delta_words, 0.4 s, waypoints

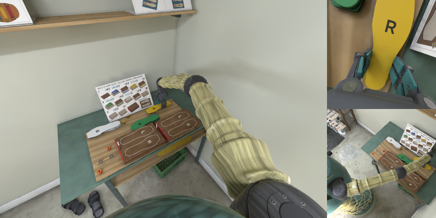R -16 806 942, 0 100 0, -49 0 87, 57. Base. Camera 844, 0 67 74, 100 0 0

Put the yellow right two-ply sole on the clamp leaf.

R left 2 up 142 near 4 cw 2 close 4 B500500500
